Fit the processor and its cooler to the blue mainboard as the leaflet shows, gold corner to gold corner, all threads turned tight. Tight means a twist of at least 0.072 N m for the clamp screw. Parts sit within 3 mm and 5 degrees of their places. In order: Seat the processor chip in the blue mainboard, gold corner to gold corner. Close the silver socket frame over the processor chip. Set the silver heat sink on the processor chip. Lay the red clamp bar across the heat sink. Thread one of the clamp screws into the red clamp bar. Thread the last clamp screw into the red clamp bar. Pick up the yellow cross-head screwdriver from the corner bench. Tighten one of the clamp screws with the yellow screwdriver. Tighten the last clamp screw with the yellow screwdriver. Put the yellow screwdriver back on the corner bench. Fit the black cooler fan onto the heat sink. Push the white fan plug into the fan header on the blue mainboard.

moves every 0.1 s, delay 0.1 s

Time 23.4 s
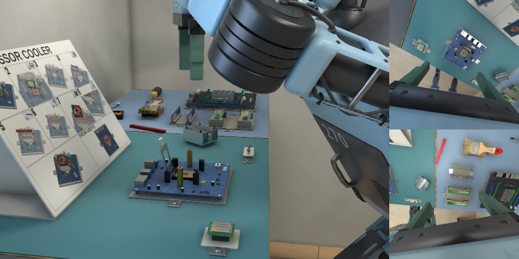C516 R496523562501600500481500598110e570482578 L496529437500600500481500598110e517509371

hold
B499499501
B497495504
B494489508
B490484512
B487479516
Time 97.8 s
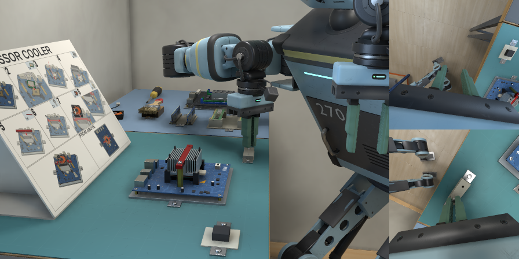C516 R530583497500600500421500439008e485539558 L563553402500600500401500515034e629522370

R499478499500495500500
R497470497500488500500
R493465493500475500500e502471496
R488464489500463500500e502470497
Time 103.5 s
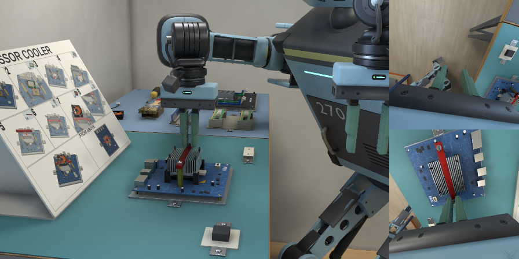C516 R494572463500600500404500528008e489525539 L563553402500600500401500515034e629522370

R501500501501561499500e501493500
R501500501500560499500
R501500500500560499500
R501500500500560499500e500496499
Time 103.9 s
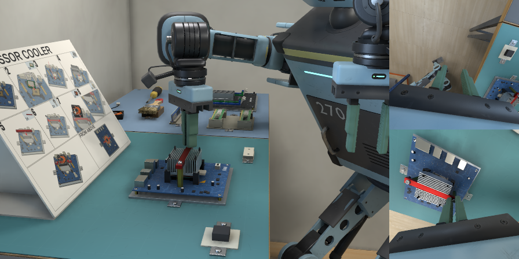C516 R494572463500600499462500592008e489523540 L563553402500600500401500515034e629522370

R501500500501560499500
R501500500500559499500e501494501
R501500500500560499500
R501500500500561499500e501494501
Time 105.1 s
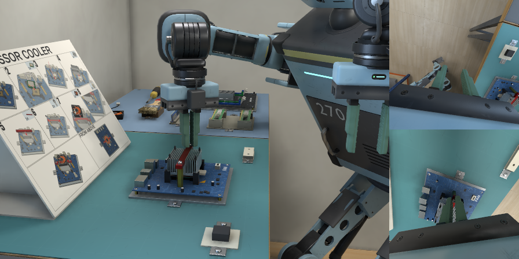C516 R495572463500600500592500540013e490519540 L563553402500600500401500515034e629522370

hold
R499500500500496500500
R499500500500475501500e500501499
R499500500500453501500
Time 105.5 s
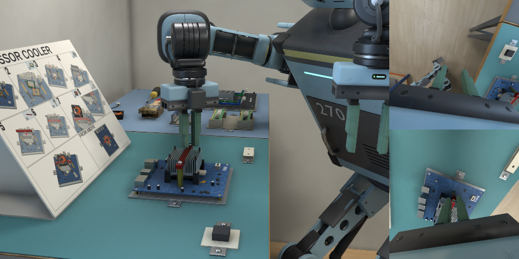C516 R494572463500600500589500546013e490519540 L563553402500600500401500515034e629522370

R500500500500442501500e499505501
R500500500500440500500
R500500500500440500500e499504500
R500500500499440500500
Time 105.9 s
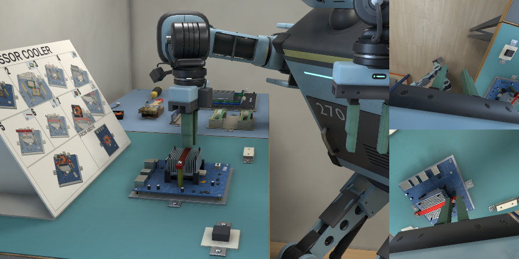C516 R494572463500600500524500597013e489521540 L563553402500600500401500515034e629522370

R500500500499439501500
R500500500500439501500e500502499
R500500500500440501500
R500500500500441501500
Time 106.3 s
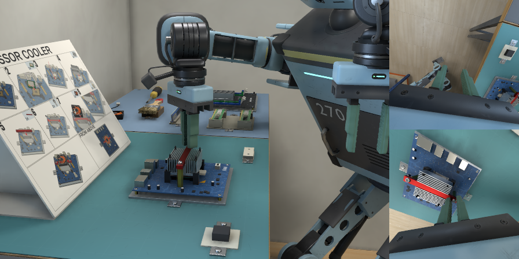C516 R494572463500600500440500580013e489523539 L563553402500600500401500515034e629522370

R500501501500440500500
R500500500500439500500e500502499
R499500500499440501500
R500499500499440501500
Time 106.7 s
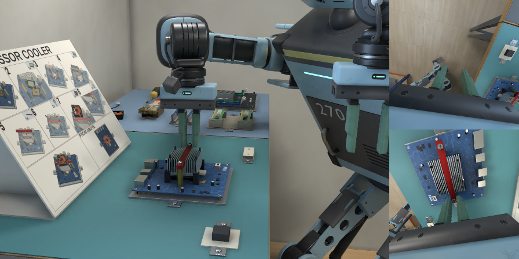C516 R494572463500600500400500503013e489525539 L563553402500600500401500515034e629522370

R500500500500439501500e500503498
R500500500500440501500
R500500500500441500500
R500500500500440500500e500502500
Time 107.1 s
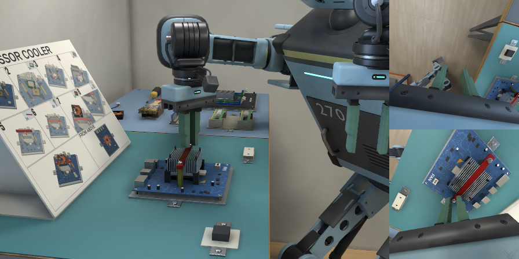C516 R494572463500600500435500424013e489527539 L563553402500600500401500515034e629522370

R500501500499440501500
R500500500499440501500
R500500500500440501500e500501500
R500500500500440501500
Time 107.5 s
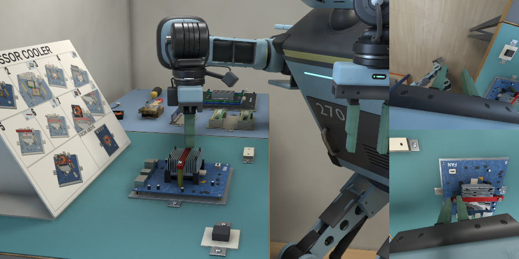C516 R494572463500600500517500402013e488528539 L563553402500600500401500515034e629522370

R500500500500439500500
R500500500500439500500e500502500
R500500500499440500500
R500500500499444501487
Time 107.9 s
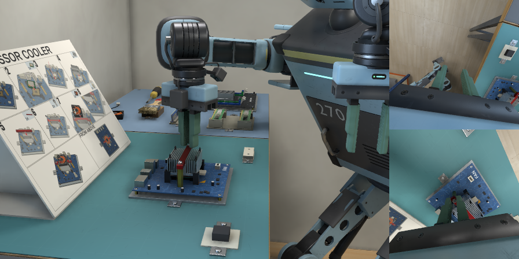C516 R494572463500600500588500452013e489529538 L563553402500600500401500515034e629522370

R500501500500464501500
R499501500500487500500
hold
hold
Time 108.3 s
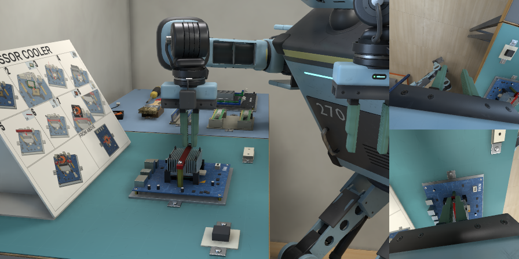C516 R495572463500600500600500493008e488530538 L563553402500600500401500515034e629522370

hold
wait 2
R499501500500525500500e500495501
R499501500500550500500
R499501500501560500500
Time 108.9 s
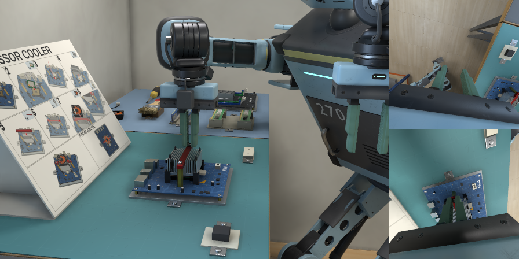C516 R495572463500600500595500469008e488529539 L563553402500600500401500515034e629522370

R499501500501560499500e500498501
R499500500501561499500
R499500500501561500500
R499500500501561500500e500497502
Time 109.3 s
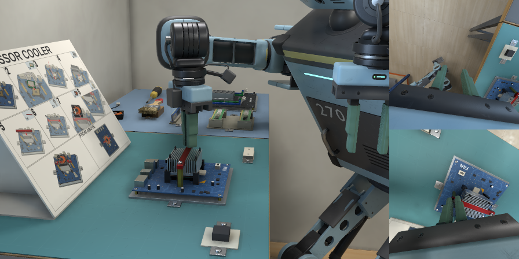C516 R495572462501600500536500407008e488529539 L563553402500600500401500515034e629522370

R499500500500561500500
R499500500501562500500e501495500
R499500501501561500500
R499500501501561500500
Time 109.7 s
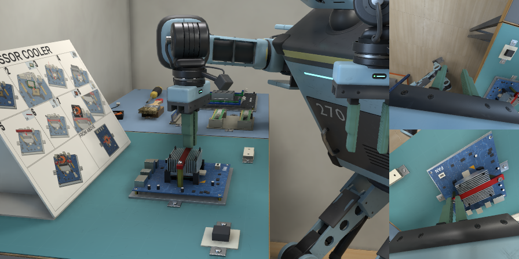C516 R495572462500600500450500413008e489527539 L563552402500600500401500515034e629522370

R499500501501561499500e500495501
R499500501500561499500
R499500501501561499500
R500500501501561499500
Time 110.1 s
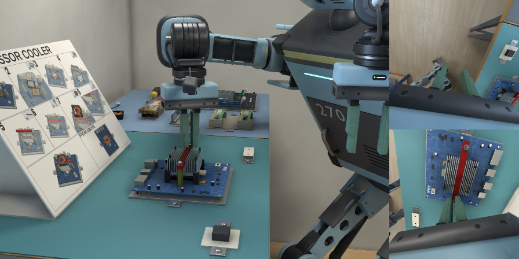C516 R494572462500600500401500484008e489526539 L563553402500600500401500515034e629523370

R500500501501561500500e501494500
R500500501501561500500
R500500501501561499500
R500500501500561499500e500495500
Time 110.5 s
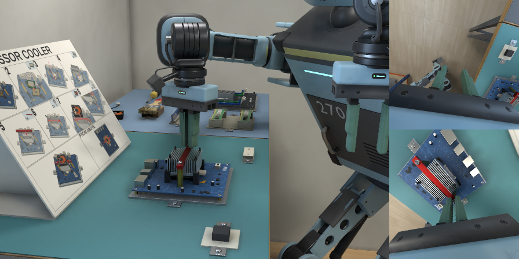C516 R494572462500600500426500567008e489524539 L563553402500600500401500515034e629521370

R500500501500561499500
R500500500500560499500
R500500500501560499500e501494500
R500500500501560499500
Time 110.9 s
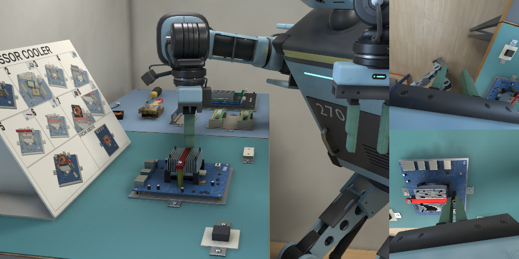C516 R494572463500600500506500600008e489523540 L563553402500600500401500515034e629522370

R500500500500560500500e501492501 Le500500500
R500500500500560500500
R500500500500556499500
R500500500500536499500
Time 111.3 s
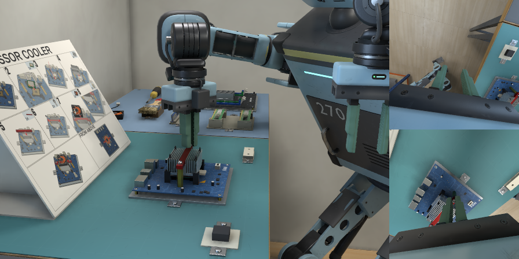C516 R494572463500600500581500559008e489520540 L563553402500600500401500515034e629522370

hold
R500500500500502500500
hold
R500500500500500500510
R500500500500500500505
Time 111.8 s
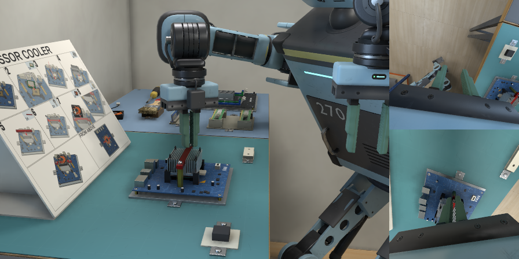C516 R494572463500600500591500541008e489520540 L563553402500600500401500515034e629522370

hold
hold
R500500499500496500500e501497499
R500500500500475500500e501497498
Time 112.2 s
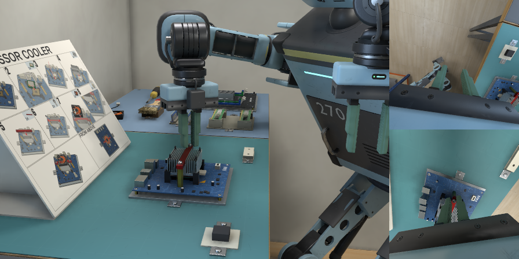C516 R494572463500600500591500540013e489520540 L563553402500600500401500515034e629522370

R500499500500453501500
R500499500500442501500
R500500500500440501500
R500500500500440500500e499504500
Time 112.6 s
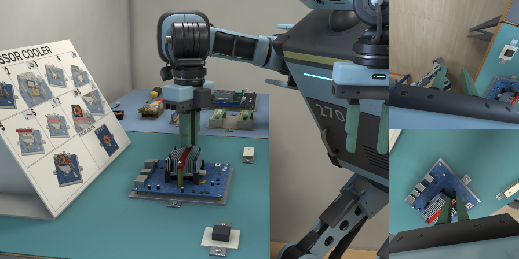C516 R494572463500600500555500584013e489521540 L563553402500600500401500515034e629523370

R500500500499440500500
R500500500499440500500
R500501500500440501500e499506500
R500500500500440501500 Le501499500
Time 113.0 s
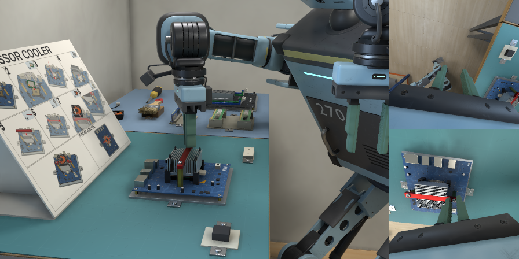C516 R494572463501600500470501595013e489523540 L563553402500600500401500515034e629522370

R500499500500440501500
R500500500499440501500
R500503500500440500500
R499500500500440500500e500503498
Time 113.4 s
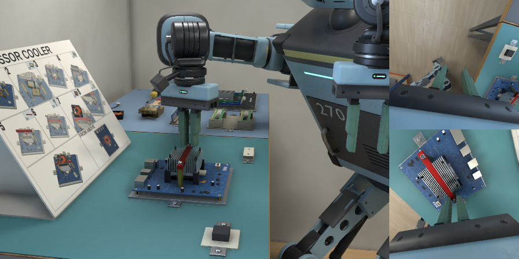C516 R494572463500600500407500537013e489525539 L563553402500600500401500515034e629522370

R500499500500440501500
R500499500499440501500
R500500500499439501500e500501499
R500501500500440501500
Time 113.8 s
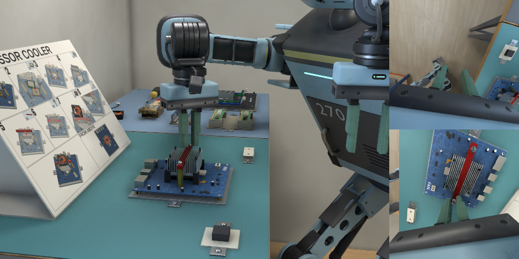C516 R494572462500600500413500451013e489527539 L563553402500600500401500515034e629522370

R500500500500440501500
R500501500500440500500
R500499500499440500500e499502501
R500500500500439501500
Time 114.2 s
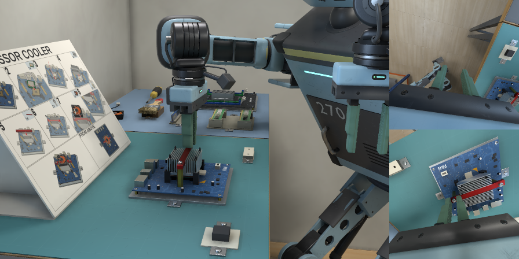C516 R494572462500600500483500401013e489528539 L563553402500600500401500515034e629522370

R500500500500440501500e500500501
R500500500499440501500
R500501501499440500500
R500501500500440500500e500502500
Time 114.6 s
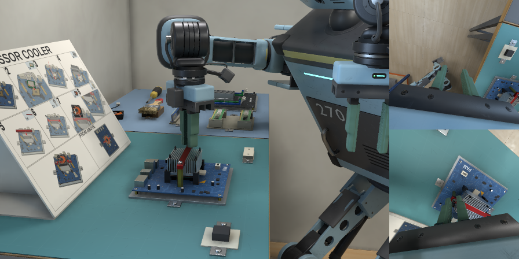C516 R494572462500600500566500425013e488529539 L563553402500600500401500515034e629522370

R500500499500444501487
R500500500500464501500
R500500501500487500500
hold
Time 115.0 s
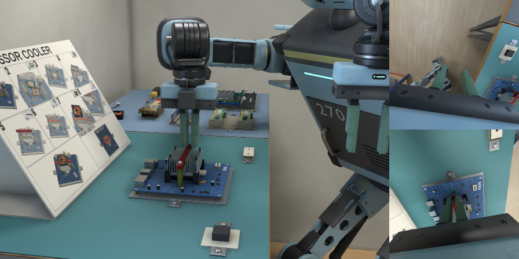C516 R494572462500600500599500490008e488530538 L563553402500600500401500515034e629522370

hold
hold
hold
R499500501500525500500
R499500501500550500500e500496500
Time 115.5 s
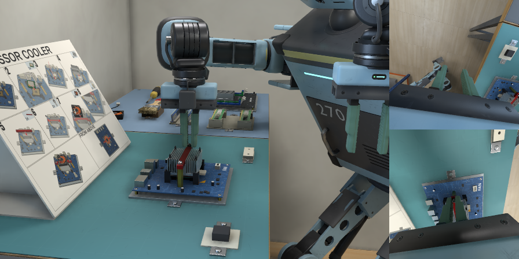C516 R494572462500600500600500492008e488530539 L563553402500600500401500515034e629522370

R499500501501560499500
R499500501501560499500
R500500501501561499500e500498501
R500500501501562500500
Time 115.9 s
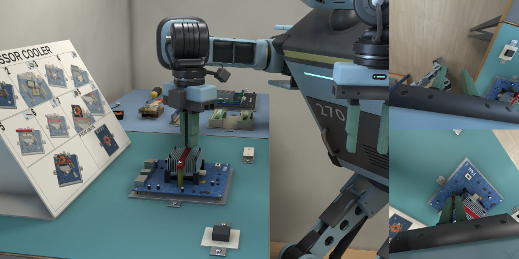C516 R494572462500600500565500424008e488529539 L563553402500600500401500515034e629522370

R500500501501561500500e500497501
R500500501501560499500
R500500500501560499500e501495499
R500500500501561499500
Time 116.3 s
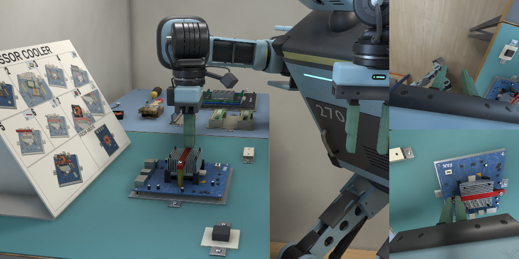C516 R494572462500600500481500402008e488528539 L563553402500600500401500515034e629523370

R500500500500560500500
R500500500500560500500e500496501
R500500500501560499500
R500500500501560499500
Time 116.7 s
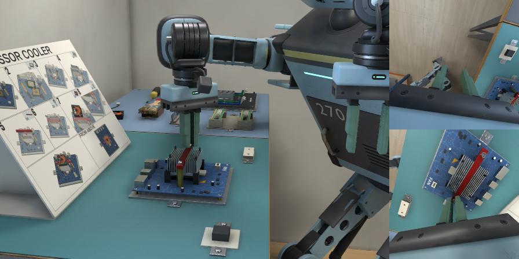C516 R494572463500600500411500453008e489526539 L563553402500600500401500515034e629522370

R500500500500560499500e500497501
R500500500500560499500
R500500500500561499500e500495502
R500500500500560499500
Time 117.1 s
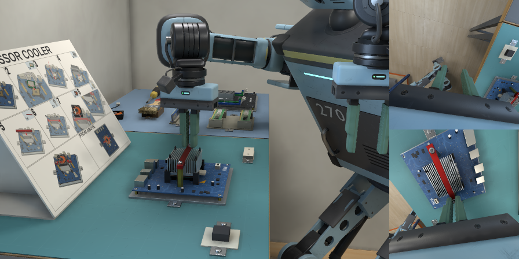C516 R494572463500600500408500539008e489525539 L563553402500600500401500515034e629522370

R500500500500560499500
R500500500501560499500e501494500
R500500500501560499500
R500499500500560500500
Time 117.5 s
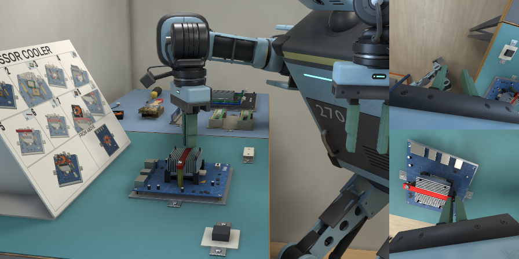C516 R494572463500600500473500596008e489523539 L563553402500600500401500515034e629522370

R500499500500560500500e500495501
R500499500500560499500
R500499500500560499500e501492501 Le500500500
R500499500500556499500
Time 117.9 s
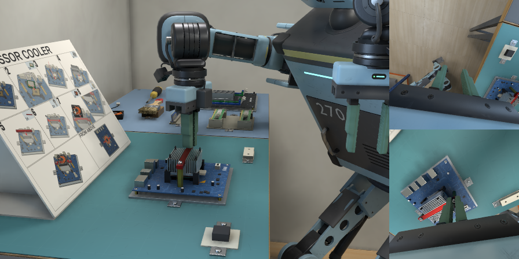C516 R494572463500600500557500582008e489521540 L563553402500600500401500515034e629522370

R500499500501536500500
hold
R500499500500502500500
hold
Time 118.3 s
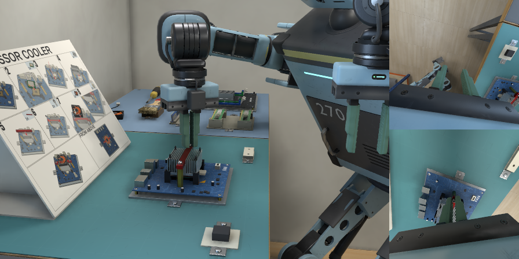C516 R494572463500600500591500541008e490520539 L563553402500600500401500515034e629522370

R500499500500500500510
R500499500500500500505
hold
hold
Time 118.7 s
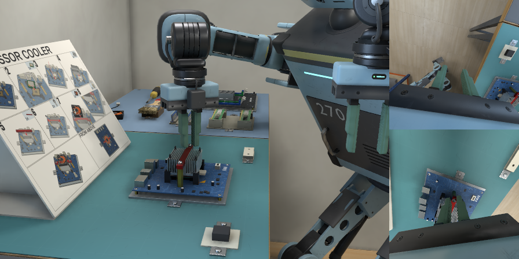C516 R494572463500600500591500540013e490520539 L563553402500600500401500515034e629522370

R500501500500496500500
R500500500500475500500
R500499500500453500500e499504502
R500500500499442500500
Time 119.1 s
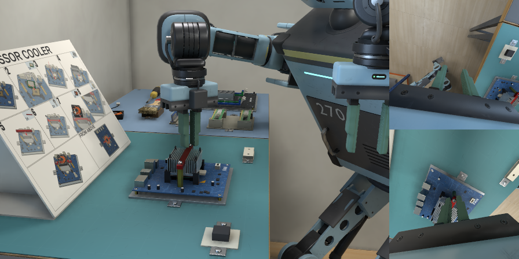C516 R494572463500600500579500562013e489520539 L563553402500600500401500515034e629522370

R500500500499440501500e498504500
R500501500500440501500
R500500500500440500500
R500499500500440500500e500502498
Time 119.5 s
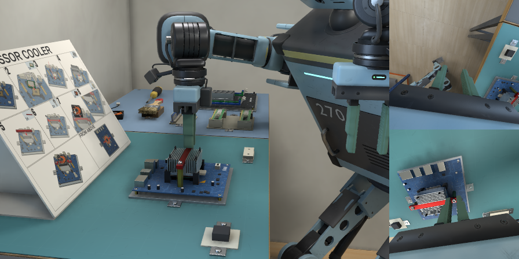C516 R494572462500600500502500600013e489522540 L563553402500600500401500515034e629522370

R500500500500440501500
R500500500499440501500
R500501500500440500500e499506501
R500500500500440500500 Le500500500
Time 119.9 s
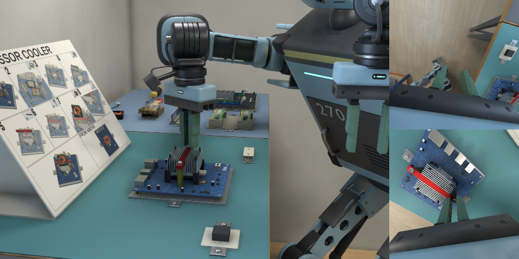C516 R494572462500600500424500565013e489525539 L563553402500600500401500515034e629522370

R500500500500439501500
R500499500499440501500
R500502501500440500500
R499500500499440501500e500501499
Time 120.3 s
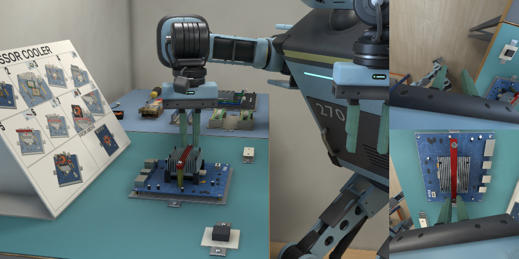C516 R495572463500600500402500482013e489526539 L563553402500600500401500515034e629522370

R500500500499440501500
R500500500500440501500
R500501500500440501500
R500499499500440501500e500501499
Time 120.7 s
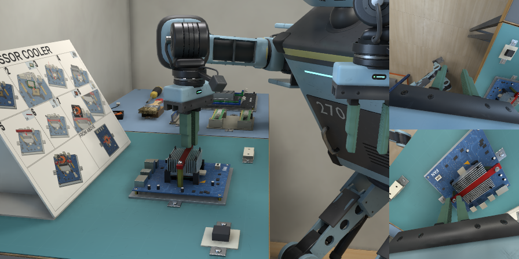C516 R494572463500600500452500412013e489528539 L563553402500600500401500515034e629522370

R500500500500439500500
R500500500500440500500e500500499
R500499500499440501500
R500500500499440501500
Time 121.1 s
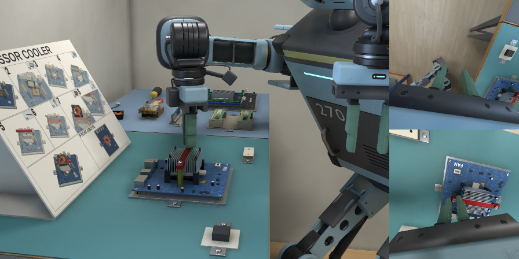C516 R494572462500600500538500407013e489528538 L563553402500600500401500515034e629522370

R500500500500439500500e500502500
R500501500500440500500
R500501500499444501487
R500501500499465500500
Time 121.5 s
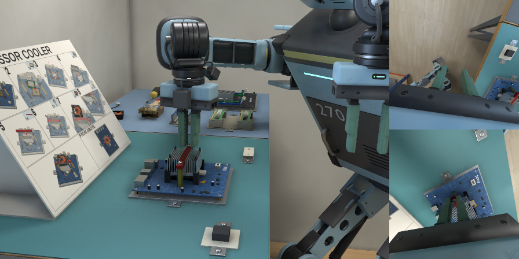C516 R494572462500600500596500471013e488529538 L563553402500600500401500515034e629522370

R500500500500487500500
hold
hold
hold
R499500500500525500500e500496501
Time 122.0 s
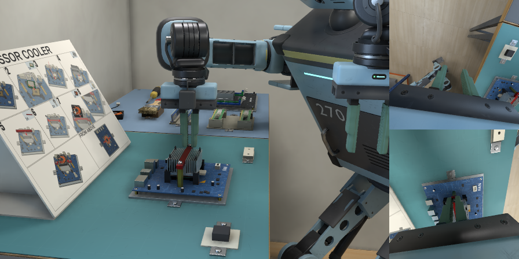C516 R494572462500600500600500492008e488530538 L563553402500600500401500515034e629522370

R499500500500549500500
R499500500501559500500
R500500500501561499500e500498501
R500500500500560499500
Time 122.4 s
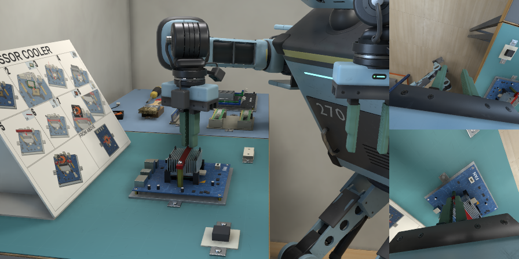C516 R494572462500600500579500439008e489530538 L563553402500600500401500515034e629522370

R500500500500560500500e500496501
R500500500501560500500
R500500500501560499500e501496499
R500500500500561499500
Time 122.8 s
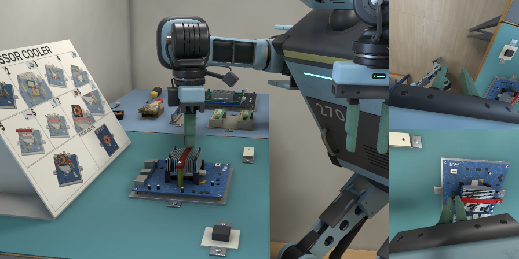C516 R494572462500600500503500400008e489528539 L563553402500600500401500515034e629522370

R500500500500560499500
R500500500501560499500e500497501
R500500500501560499500
R500500500501560500500e500496502
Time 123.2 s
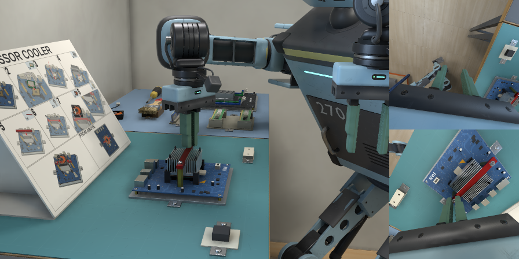C516 R494572462500600500424500435008e489527539 L563553402500600500401500515034e629522370

R500500500500560500500
R500500500500560499500e500496502
R500500500500560499500
R500500500501561499500
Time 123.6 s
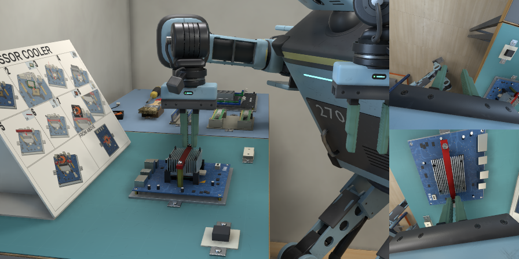C516 R494572463500600500402500518008e489526539 L563553402500600500401500515034e629523370

R500500500501560499500e501494500
R500500500500560499500
R500499500500560500500
R500499500500560499500e500496501
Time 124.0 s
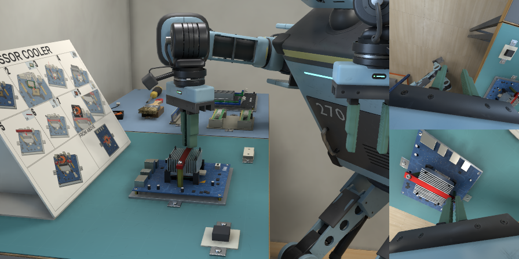C516 R494572463500600500452500588008e489524539 L563553402500600500401500515034e629522370

R500499500500560499500
R500499500501560499500e500494500
R500499500501560500500
R500499500501560500500e502491500
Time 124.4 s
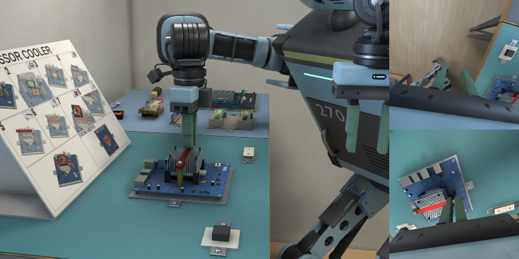C516 R494572463500600500538500593008e489522540 L563553402500600500401500515034e629522370

R500499500500556500500
R500499500500536500500
hold
R500499500500502500500
